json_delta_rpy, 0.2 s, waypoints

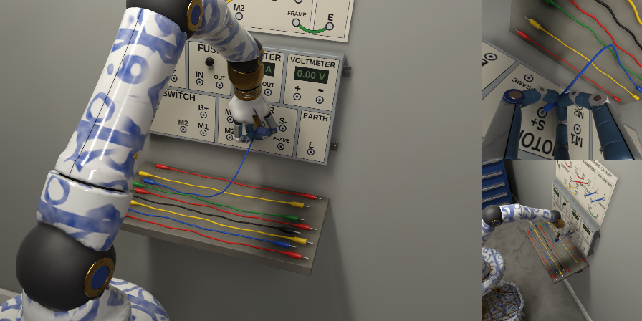R 668 -59 993, 42 0 -91, -7 100 -3, 2, tips 0 -13 134, 1 2 133, -10 6 132. Base. Camera -290 -312 1456, 85 25 -47, 30 -95 5

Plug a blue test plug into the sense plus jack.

{"arm": {"position": {"x": 0.6, "y": -1.0, "z": 4.1}, "rotation": {"roll": -0.1, "pitch": -3.5, "yaw": 0.0}, "grip": 0.00, "thumb": {"thumb_x": 0.0, "thumb_y": 4.4, "thumb_z": -3.2}, "index": {"index_x": -5.0, "index_y": -4.1, "index_z": -4.1}, "middle": {"middle_x": 3.6, "middle_y": -2.2, "middle_z": -2.2}}}
